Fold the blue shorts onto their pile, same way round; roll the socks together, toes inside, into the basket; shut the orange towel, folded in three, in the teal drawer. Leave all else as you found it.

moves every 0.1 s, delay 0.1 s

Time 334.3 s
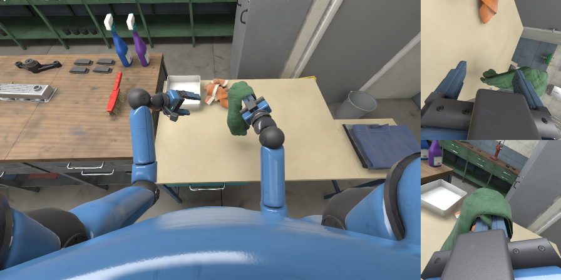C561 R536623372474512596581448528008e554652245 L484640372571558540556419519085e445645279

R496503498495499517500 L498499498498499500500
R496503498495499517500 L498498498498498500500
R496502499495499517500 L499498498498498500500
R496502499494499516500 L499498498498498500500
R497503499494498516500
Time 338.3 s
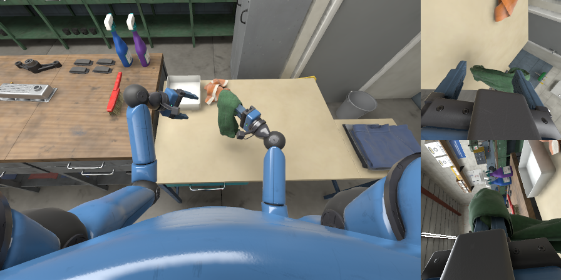C561 R523634369437500578499600499008e554652245 L482636366565567537548426548085e445645280

R497503499490497514500 L501499498498498500500
R496503498489496514500 L501499498498499500500
R496503498489496513500 L501499498498499500500
R497503499488497513500 L501499498498498500500
R497503499488497513500 L501499498498498500500
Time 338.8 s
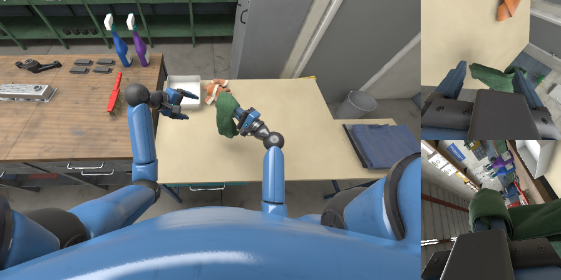C561 R521636368432498574474594478008e554652246 L482636365564568537547428552085e446645280

R496503499488496512500 L501499499498498500500
R497503499488496512500 L502498499
R497504499488496512500 L502498498498499500500
R496504499487496512500 L502499498498498500500
R496503499487496512500 L502499498498498500500
